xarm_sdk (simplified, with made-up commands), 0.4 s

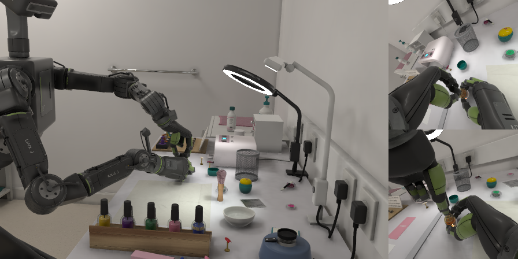R 555 -48 20, 25 78 -57, 97 -21 14, 24, tips 14 28 124, 23 67 126, 6 65 125, -10 43 56, -22 42 51. L 554 -41 71, 1 0 -100, -89 -45 -1, 9, tips 16 -35 124, 24 -60 126, 6 -57 124, -10 -43 56, -22 -41 51. Base. Camera 419 -1368 455, 13 97 -21, 99 -13 3
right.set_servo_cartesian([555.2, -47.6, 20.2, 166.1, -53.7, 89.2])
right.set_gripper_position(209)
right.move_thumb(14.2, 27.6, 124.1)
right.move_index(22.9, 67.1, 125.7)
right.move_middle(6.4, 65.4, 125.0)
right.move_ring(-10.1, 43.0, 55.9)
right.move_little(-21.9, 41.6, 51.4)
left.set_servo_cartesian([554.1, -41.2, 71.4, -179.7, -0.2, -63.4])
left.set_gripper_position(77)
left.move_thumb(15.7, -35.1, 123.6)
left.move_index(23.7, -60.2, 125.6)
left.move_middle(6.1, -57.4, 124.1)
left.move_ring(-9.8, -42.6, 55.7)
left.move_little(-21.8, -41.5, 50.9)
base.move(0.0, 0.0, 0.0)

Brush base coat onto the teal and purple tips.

right.set_servo_cartesian([555.3, -48.3, 17.8, 166.2, -53.5, 89.0])
right.set_gripper_position(77)
right.move_thumb(15.9, 56.3, 113.3)
right.move_index(21.5, 47.9, 119.1)
right.move_middle(5.6, 54.1, 120.7)
right.move_ring(-10.2, 43.2, 55.7)
right.move_little(-21.2, 40.8, 52.1)
left.set_servo_cartesian([553.3, -41.4, 73.6, -179.7, 0.4, -51.8])
left.set_gripper_position(0)
left.move_thumb(18.8, -53.1, 116.6)
left.move_index(21.7, -46.3, 120.6)
left.move_middle(6.1, -52.4, 122.1)
left.move_ring(-10.2, -42.4, 55.9)
left.move_little(-21.4, -41.4, 51.2)
